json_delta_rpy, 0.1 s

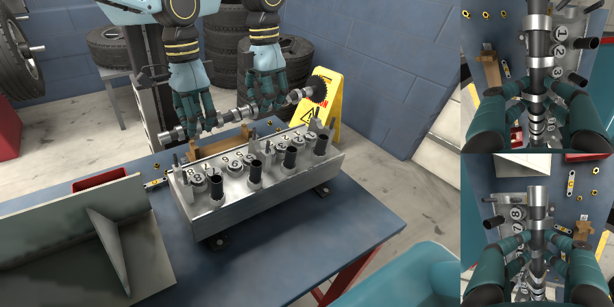R 380 -57 200, 21 0 -98, -98 0 -21, 14, tips 19 -14 129, 19 16 130, -19 15 130, -19 -14 129. L 380 118 202, 20 0 -98, 98 0 20, 13, tips 18 14 130, 19 -15 130, -19 -15 130, -19 14 130. Base. Camera 796 -202 509, -66 35 -66, 48 88 0

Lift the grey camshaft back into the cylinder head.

{"right": {"position": {"x": 14.9, "y": 0.1, "z": -2.4}, "grip": 0.00, "index": {"index_x": 0.0, "index_y": -0.2, "index_z": -1.2}, "ring": {"ring_x": 0.0, "ring_y": -1.1, "ring_z": 1.0}}, "left": {"position": {"x": 14.4, "y": 0.5, "z": -2.6}, "grip": 0.00}}
